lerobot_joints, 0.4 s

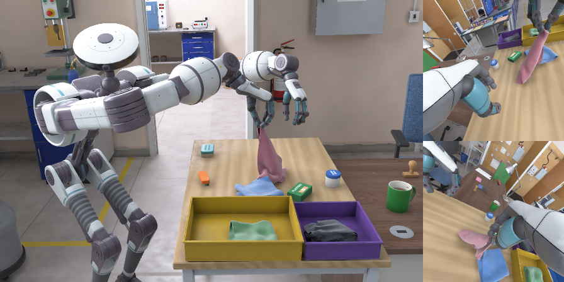R joints 139 5 -84 97 67 -78 66, 681 300 240, 6 3 -100, 87 48 7, 0, tips 21 49 153, 31 65 155, 6 63 154. L joints 142 90 -94 98 108 -67 -10, 655 570 174, -5 -16 -99, -94 34 0, 42, tips 21 -27 153, 30 -89 155, 6 -90 154. Torso joints 283. Base. Camera 1523 -931 757, -62 69 -37, 75 66 -3
{"right_j1.pos": 139.2, "right_j2.pos": 5.5, "right_j3.pos": -84.0, "right_j4.pos": 97.0, "right_j5.pos": 67.0, "right_j6.pos": -77.6, "right_j7.pos": 66.3, "right_grip.pos": 0, "right_thumb_x.pos": 21.1, "right_thumb_y.pos": 49.0, "right_thumb_z.pos": 153.3, "right_index_x.pos": 31.5, "right_index_y.pos": 65.3, "right_index_z.pos": 154.8, "right_middle_x.pos": 6.0, "right_middle_y.pos": 63.3, "right_middle_z.pos": 154.2, "left_j1.pos": 142.1, "left_j2.pos": 90.1, "left_j3.pos": -94.0, "left_j4.pos": 98.2, "left_j5.pos": 107.6, "left_j6.pos": -67.0, "left_j7.pos": -9.9, "left_grip.pos": 35, "left_thumb_x.pos": 21.3, "left_thumb_y.pos": -26.8, "left_thumb_z.pos": 153.0, "left_index_x.pos": 29.7, "left_index_y.pos": -89.1, "left_index_z.pos": 154.8, "left_middle_x.pos": 5.7, "left_middle_y.pos": -89.6, "left_middle_z.pos": 154.5, "t1.pos": 283.3, "forward.pos": 0.0, "left.pos": 0.0, "turn_left.pos": 0.0}

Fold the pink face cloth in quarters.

{"right_j1.pos": 140.6, "right_j2.pos": 5.2, "right_j3.pos": -82.8, "right_j4.pos": 96.2, "right_j5.pos": 68.1, "right_j6.pos": -79.8, "right_j7.pos": 68.1, "right_grip.pos": 0, "right_thumb_x.pos": 25.2, "right_thumb_y.pos": 78.6, "right_thumb_z.pos": 140.7, "right_index_x.pos": 28.8, "right_index_y.pos": 46.1, "right_index_z.pos": 146.0, "right_middle_x.pos": 6.7, "right_middle_y.pos": 53.8, "right_middle_z.pos": 149.2, "left_j1.pos": 142.7, "left_j2.pos": 90.2, "left_j3.pos": -93.4, "left_j4.pos": 98.3, "left_j5.pos": 107.6, "left_j6.pos": -67.8, "left_j7.pos": -9.5, "left_grip.pos": 36, "left_thumb_x.pos": 21.3, "left_thumb_y.pos": -26.9, "left_thumb_z.pos": 153.0, "left_index_x.pos": 29.7, "left_index_y.pos": -88.9, "left_index_z.pos": 154.8, "left_middle_x.pos": 5.9, "left_middle_y.pos": -89.7, "left_middle_z.pos": 154.2, "t1.pos": 276.1, "forward.pos": 0.0, "left.pos": -0.1, "turn_left.pos": 0.0}
